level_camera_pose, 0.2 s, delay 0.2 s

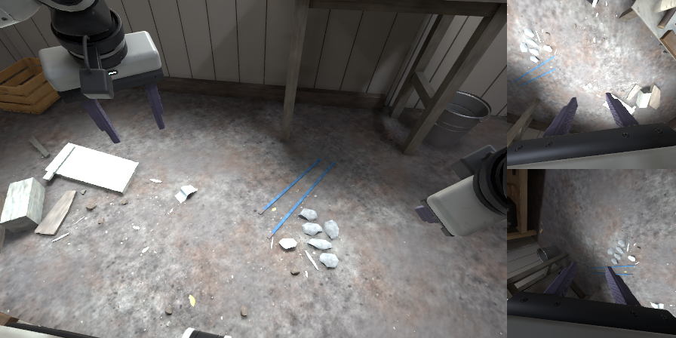R 310 325 214, 36 83 44, -84 49 -25, 70. L -214 288 350, -15 95 27, -87 0 -49, 70. Base. Head 10 49. Camera 1047, 0 76 65, 100 0 0
R578581303536583544416549475070 L446572338485595527413500451070 B500500500 E500500

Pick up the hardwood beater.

R577581304 B500500594 E500501
